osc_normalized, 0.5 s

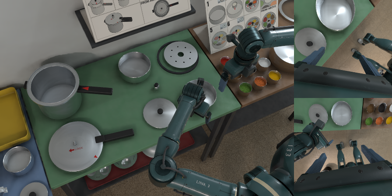R 417 6 365, 0 0 -100, 0 -100 0, 110. L 468 109 149, 1 -21 -98, -95 -32 6, 110. Base. Camera 74 632 1307, 42 -30 -86, -58 -81 0

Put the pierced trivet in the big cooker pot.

[0.000, 0.000, 0.000, 0.000, 0.000, 0.000, -1.00, 0.018, -0.054, -0.108, 0.210, -0.018, 0.119, -1.00, 0.000, 0.000, 0.000]
